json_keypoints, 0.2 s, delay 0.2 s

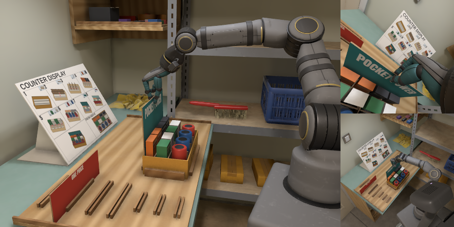R 556 -55 210, 0 -1 -100, 99 12 -1, 0, tips 12 32 105, 14 43 105, 5 37 56. Base. Camera 77 688 461, 46 -83 -32, -87 -49 1
{"arm": {"points": [556.6, -53.8, 329.6, 546.1, -55.8, 209.7, 565.9, -53.3, 209.6], "thumb": [12.4, 32.1, 104.8], "index": [13.9, 43.1, 105.4], "middle": [5.0, 37.1, 55.7]}, "base": [0.0, 0.0, 0.000]}

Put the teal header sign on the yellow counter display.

{"arm": {"points": [550.7, -54.9, 294.2, 542.9, -56.4, 174.0, 562.7, -53.8, 174.4], "thumb": [13.9, 40.2, 102.3], "index": [14.9, 38.1, 103.4], "middle": [5.0, 37.1, 55.6]}}
